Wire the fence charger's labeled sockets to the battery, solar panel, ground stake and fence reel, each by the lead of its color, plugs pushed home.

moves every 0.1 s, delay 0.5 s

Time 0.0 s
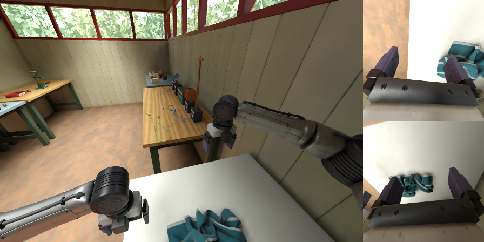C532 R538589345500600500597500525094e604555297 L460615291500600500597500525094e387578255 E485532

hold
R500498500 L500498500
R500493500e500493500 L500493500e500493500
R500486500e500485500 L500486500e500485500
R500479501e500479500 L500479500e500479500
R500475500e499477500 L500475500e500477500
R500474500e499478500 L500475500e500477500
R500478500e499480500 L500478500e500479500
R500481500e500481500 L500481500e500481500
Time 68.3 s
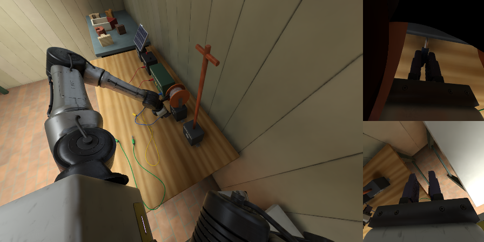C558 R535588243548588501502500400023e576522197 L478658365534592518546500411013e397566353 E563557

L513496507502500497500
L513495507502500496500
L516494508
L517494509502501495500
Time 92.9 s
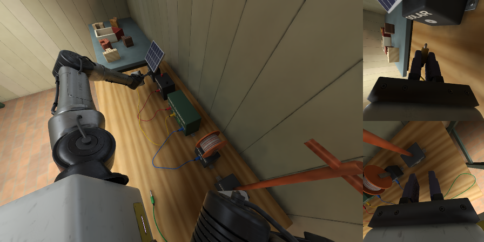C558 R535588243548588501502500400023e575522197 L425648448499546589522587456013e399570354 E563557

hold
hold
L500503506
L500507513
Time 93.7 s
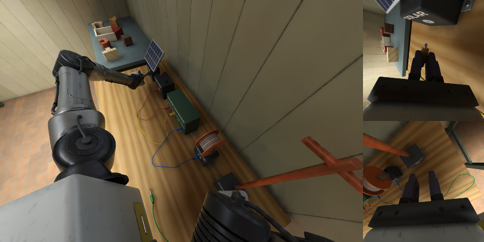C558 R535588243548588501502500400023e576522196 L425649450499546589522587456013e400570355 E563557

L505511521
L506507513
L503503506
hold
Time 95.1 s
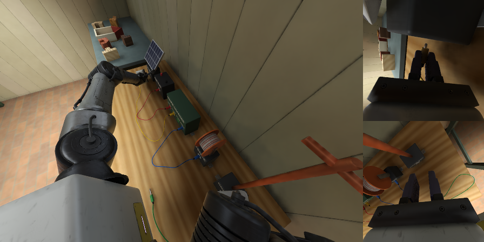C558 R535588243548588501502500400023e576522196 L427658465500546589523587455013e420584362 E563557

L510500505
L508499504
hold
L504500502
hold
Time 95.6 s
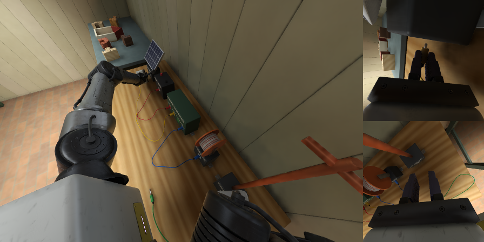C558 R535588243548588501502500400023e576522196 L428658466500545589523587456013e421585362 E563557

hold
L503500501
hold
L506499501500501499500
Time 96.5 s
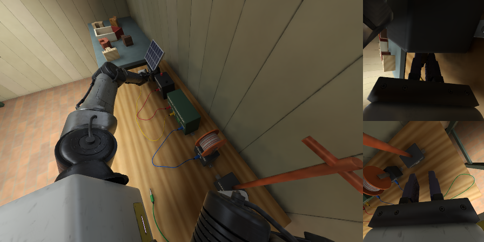C558 R535588243548588501502500400023e576522196 L430658467499545589523587456013e423586363 E563557

hold
hold
L518497504501504497500
hold
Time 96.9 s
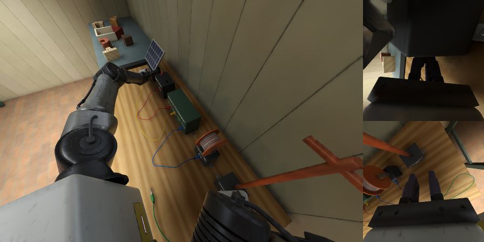C558 R535588243548588501502500400023e576521197 L432657468500545589523587456013e424586363 E563557

hold
L512498503500501498500
L506499501500500499500
L502500500500500500500
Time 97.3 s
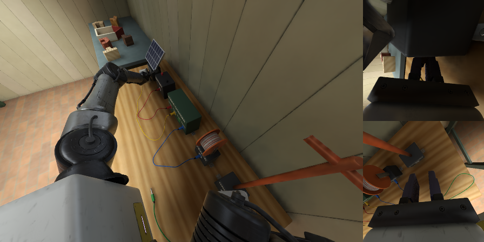C558 R535588243547588501502500400023e576521197 L432657468501545589522587456013e424586363 E563557

L500500500500499500500
L500500499
hold
hold
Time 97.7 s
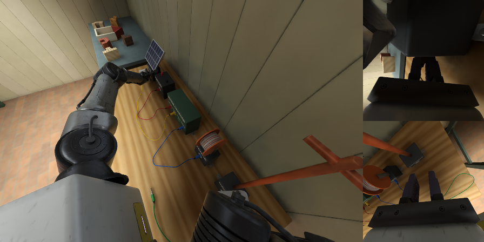C558 R535588243548588501502500400023e576522197 L431658467500545589523587456013e423586363 E563557

hold
L499500500500500500511
hold
hold
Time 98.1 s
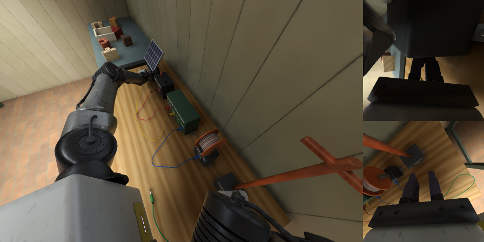C558 R535588243548588501502500400023e576522196 L430658467499545589523587456013e423586362 E563557

hold
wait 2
L500498495
L501494487
L501490478499499499500
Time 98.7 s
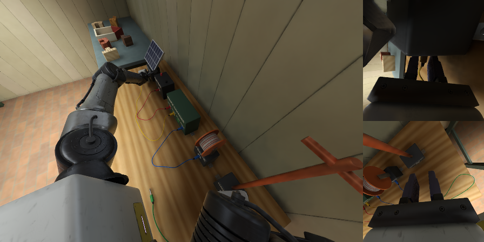C558 R535588243548588501502500400023e576522196 L430658467499545589523587456024e423586362 E563557

L501489469497496498500
L501491463494492496500
L501494459492488495500
L501496458490486493500
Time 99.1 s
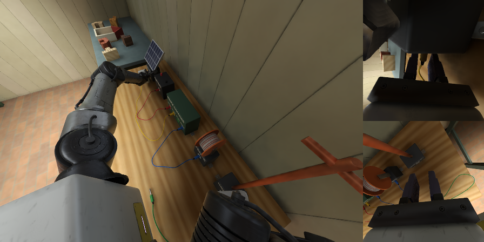C558 R535588243548588501502500400023e576522196 L430657465499545589523587456024e419583362 E563557

L501498457490485493500e476489487
L501498458490484492500e478492488
L502498457491484491500e480493489
L502497457491485491500e482493489
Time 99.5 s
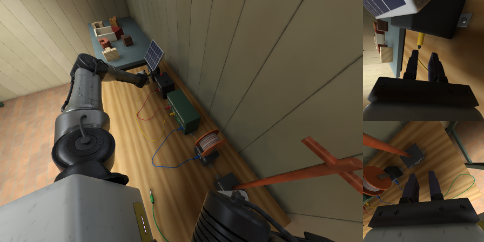C558 R535588243548588501502500400023e576522196 L431653448490553584534581453024e406574358 E563557

L502499457492485491500e483495489
L502500458492484490500
L502500458493484489500
L502500457494484489500
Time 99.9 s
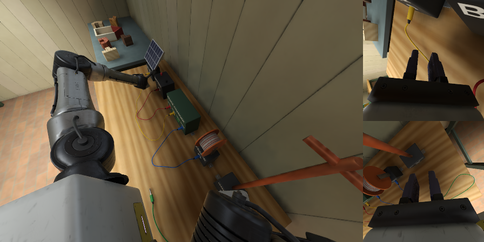C558 R535587243548588501502500400023e576521196 L431651432481565574552571452024e396569352 E563557

L502501457494484489500
L502502458494485489500
L502503458495485489500
L503504458496484488500e485500487
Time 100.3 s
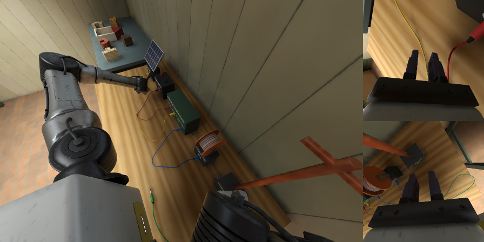C558 R535588243548588501502500400023e576522197 L432651414476575561571557458024e390568348 E563557

L503504458497484488500e486502487
L503504458497485488500e486503486
L504505458498485488500
L504505459499485488500
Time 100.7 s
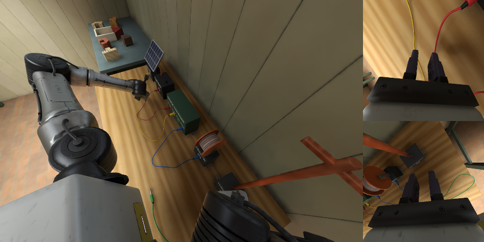C558 R535588243548588501502500400023e576522196 L433652396477584550587541472024e384566343 E563557

L504505459499485488500
L503505460499486488500
L503505463500486488500e487507485
L503504469501488490500e489509487
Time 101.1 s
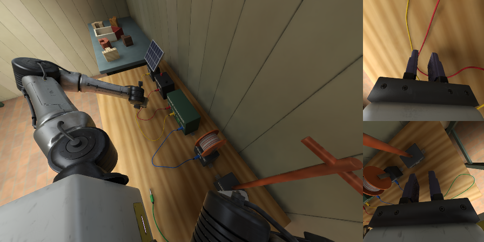C558 R535588243548588501502500400023e576522196 L434653378482589542597524491024e378567337 E563557

L502503478501492493500e492506491
L501501488500496496500e496503493
L500500495500498499500
hold
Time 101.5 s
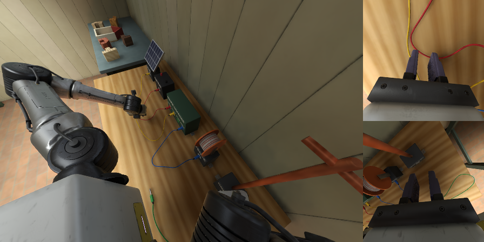C558 R535588243548588501502500400023e576522196 L436655361489592538599507512024e373568332 E563557

L501501500500500500500
hold
L500500500 B500498500
B500491502
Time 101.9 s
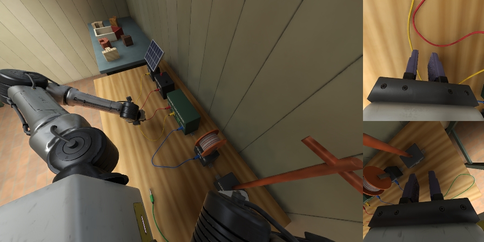C558 R535588243548588501502500400023e576522196 L437656355492592538598500521024e371570329 E563557

B500482504
B501472505
B501464507
B500456508
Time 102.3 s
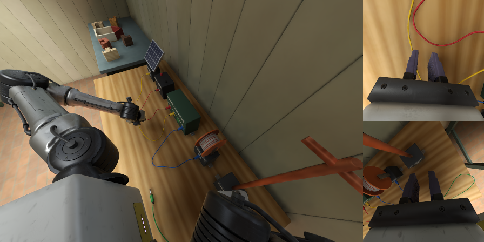C557 R535588243548588501502500400023e575522197 L437656355492592538598500520024e371570329 E563557

B499448510
B499441511
B499437512
B498433513
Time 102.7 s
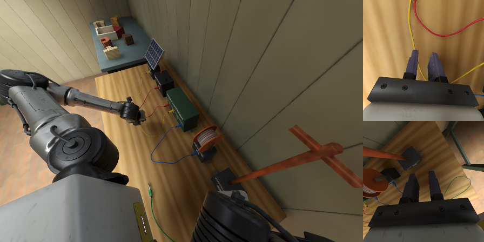C557 R535588243548588501502500400023e576522196 L437656355492592538598500520024e371570329 E563557

B497430514
B497429514
B496429514
B495430513
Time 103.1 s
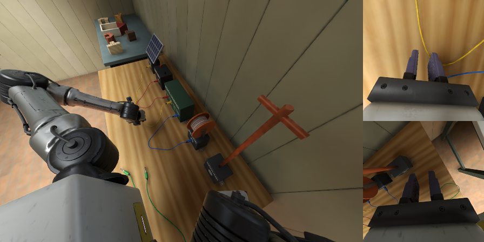C558 R535588243548588501502500400023e574522199 L437656355492592538598500520024e370570332 E563557

B495433513
B495437512
B494442511
B494447510
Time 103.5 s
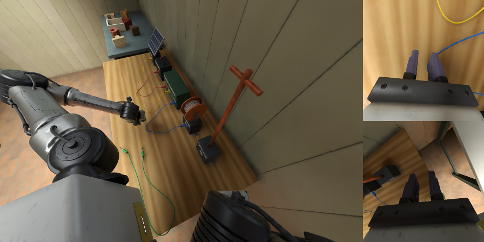C558 R535588243548588501502500400023e575522196 L437656355492592538598500520024e371570329 E563557

B495455509
B496463508
B497472506
B497481504
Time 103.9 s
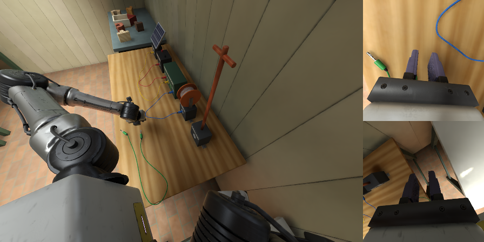C558 R535588243548588501502500400023e575522199 L437656355492592538598500520024e371570332 E563557

B498490501
hold
hold
hold
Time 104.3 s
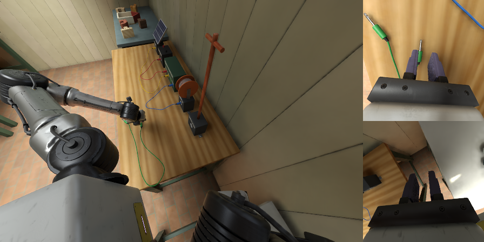C558 R535588243548588501502500400023e576522197 L437656354492592538598500520024e371570329 E563557

hold
hold
hold
hold
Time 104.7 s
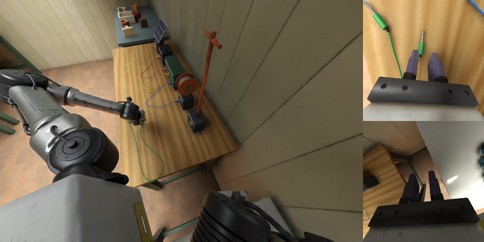C558 R535588243548588501502500400023e576522196 L437656355492592538598500520024e371570329 E563557

L499508500500498500500
L497516501500497500500
L497522502500497500500e511502514
L498524501500498500500e518499521
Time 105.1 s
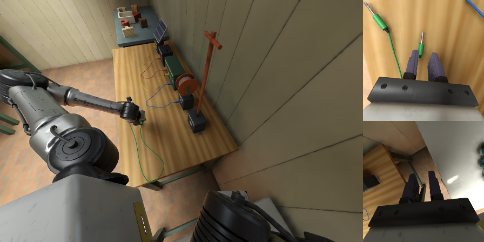C558 R535588243548588501502500400023e576522196 L437656355492592538598500520024e371570329 E563557

L499521500e516498519
L500515500e513500514
hold
L500502500
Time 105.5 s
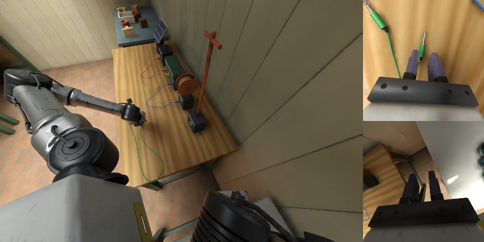C558 R535588243548588501502500400023e576522196 L436663355491592538597500524024e374572332 E563557

hold
hold
L500502500500500500477
hold
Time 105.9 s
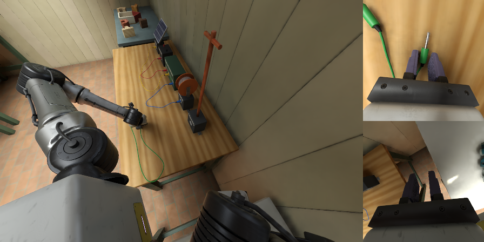C558 R535588243548588501502500400023e576522196 L436668355490592538597500524024e379571338 E563557

hold
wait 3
L500496501
Re500499500 L501487500e498489498
L506481500500504500500e499485499
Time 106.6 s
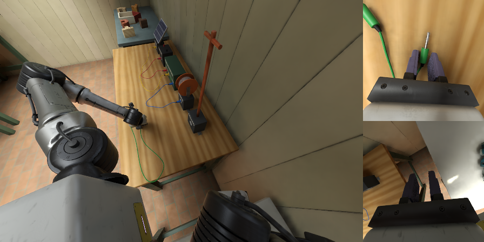C558 R535588243548588501502500400023e576522196 L436668355491592538597500524014e379571338 E563557

L514482501500511500500
L520488501500517500500
L524493500500519500500
L524496500500520500500
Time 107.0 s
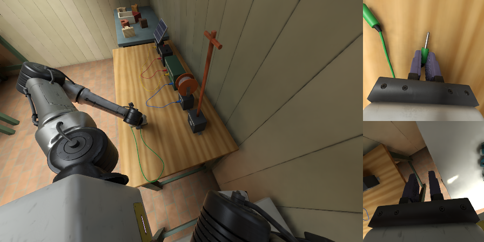C558 R535588243548588501502500400023e576521196 L436667355491592538597500525013e378569338 E563557

L525497500500520500500
L524498500500520500500
L524498500500520500500
L524498500500520499500
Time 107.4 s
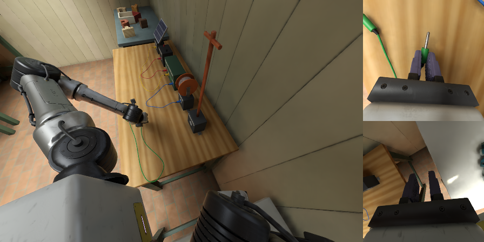C558 R535588243548588501502500400023e576522196 L443660355498592539600500504013e380566339 E563557

L524498499500519500500
L524497500500520500500
L524497500500520500500
L523498499500520500500
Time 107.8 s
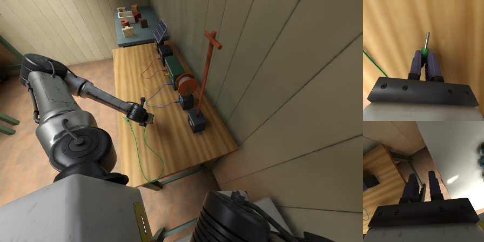C558 R535588243548588501502500400023e576522196 L453659355510592538597500474013e385566344 E563557

L524498499500520499500
L524498499500520499500
L523497499500519500500
L523497499500519500500
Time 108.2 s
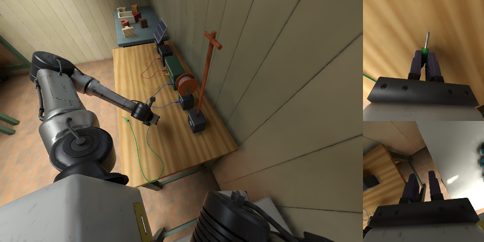C558 R535588243548588501502500400023e576522196 L464658355520592533585500447013e389566347 E563557

L524497499500520500500
L523498499500520500500
L522498499500518500500
L518498499500515500500
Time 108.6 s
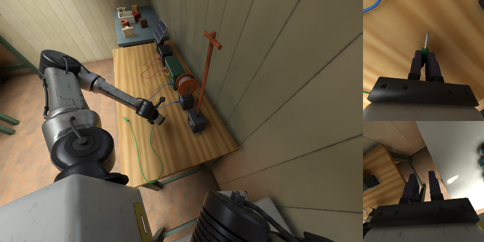C558 R535588243548588501502500400023e576522196 L472657355529592527569500428013e394567351 E563557

L513498499500511500500
L507499499500507500500
hold
hold
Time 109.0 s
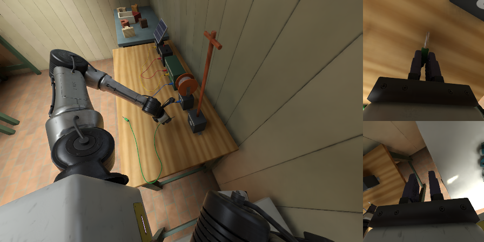C558 R535588243548588501502500400023e576522196 L482656354535592518546500411013e399569354 E563557

hold
L500500500
hold
L500500501
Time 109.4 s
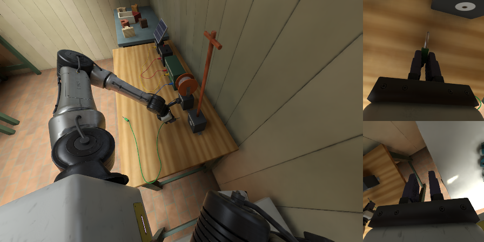C558 R535588243548588501502500400023e576522196 L487656354537592513532500405013e401570355 E563557

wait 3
L507501495
L515502490
L525503484
L529504481
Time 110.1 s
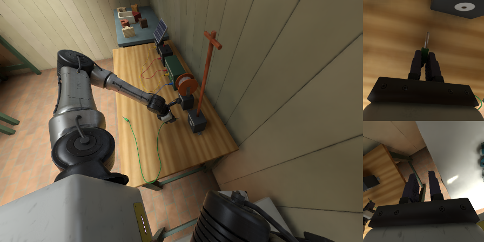C558 R535588243548588501502500400023e576522196 L487656354537592513532500405013e401570355 E563557

L525504482
L517503487
L508501494
L503500499
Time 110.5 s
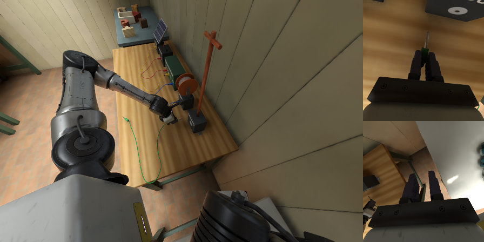C558 R535588243548588501502500400023e576522196 L494657349537592513532500405013e407572358 E563557

hold
hold
L505500501
L509499502
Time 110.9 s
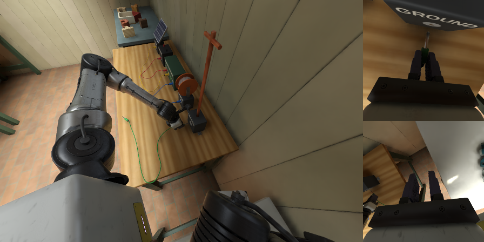C558 R535588243548588501502500400023e575522196 L501658345537592513533500405013e415577361 E563557

L510499502
L508500502
L509500503
L510500504
L510499504501501499500
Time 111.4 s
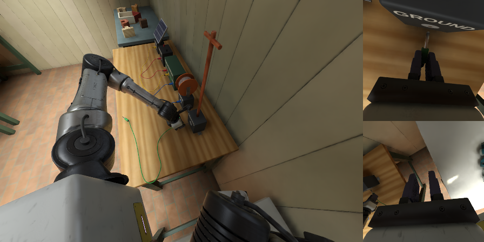C558 R535588243548588501502500400023e576522196 L502658345537592513532500405013e417577362 E563557

L511499504
L512498504501500498500e509499503
L513497505501500497500
L515496505501500497500
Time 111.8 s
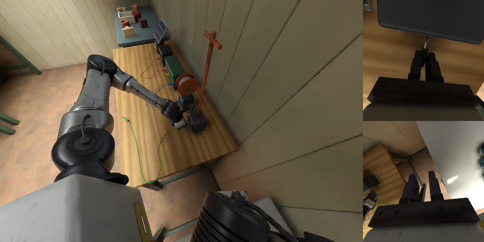C558 R535588243548588501502500400023e576522196 L506658346537592513533500405013e420578363 E563557

L515495505501500496500
L516494506
L517494506502500495500
L518493507
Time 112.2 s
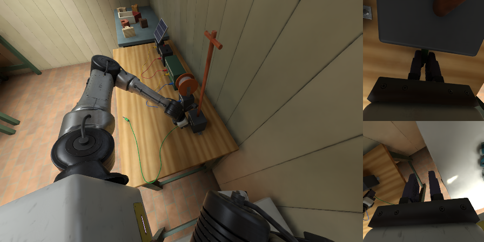C558 R535588243548588501502500400023e576521196 L509657347537592513532500405013e423578364 E563557

hold
hold
L512495504501500497500
L506497502501500498500
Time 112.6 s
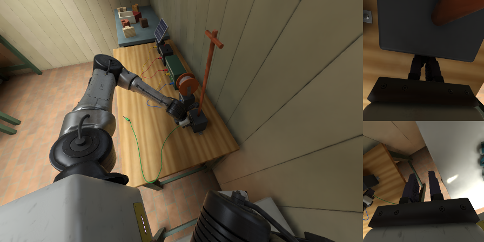C558 R535588243547588501502500400023e576521197 L510657348537592513532500405013e424578364 E563557

L502498501500500499500
L499499500
L499499499500501500500
hold
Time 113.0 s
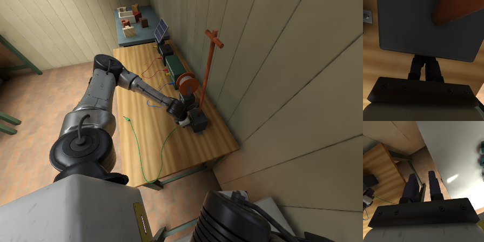C558 R535588243547588501502500400023e576521197 L510657348537592513532500405013e424578364 E563557

hold
hold
L499500499500500500510
hold
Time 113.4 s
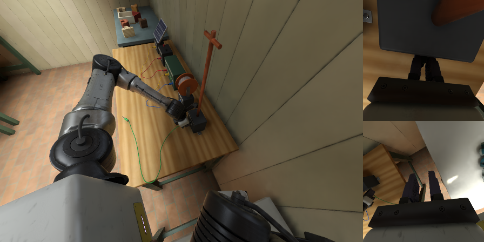C558 R535588243548588501502500400023e575521196 L509658347537592513532500405013e423578363 E563557

hold
hold
hold
hold
L497495500
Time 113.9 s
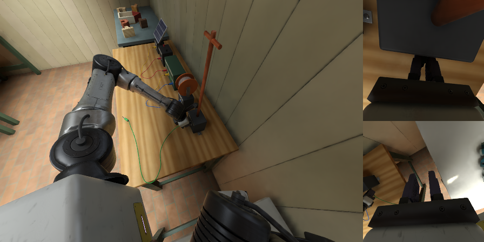C558 R535588243548588501502500400023e575521196 L510658347537592513532500405018e423578364 E563557

L494486498
L488482499500497500500
L481484502500491499500
L475489506500485500500
L471495507500482500500
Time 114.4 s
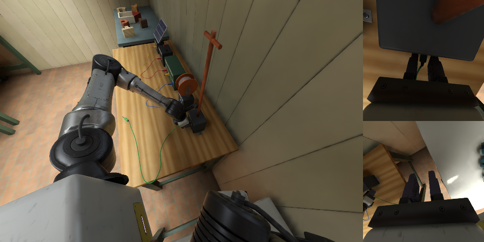C558 R535588243548588501502500400023e575521196 L509657347537592513532500405023e422578363 E563557

L471500508500481500500
L471502508500480500500
L471501508500480500500
L471501509500480500500
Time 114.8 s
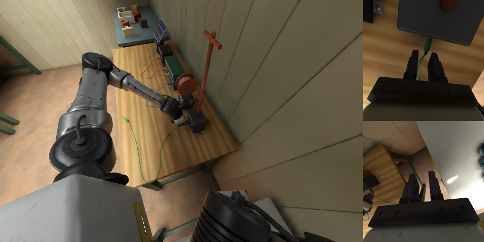C558 R535588243548588501502500400023e576521196 L501650348535592517543500410023e413575361 E563557

L470501509500480500500
L470501508500480500500
L470501508500481500500
L470501507500481500500e483495489
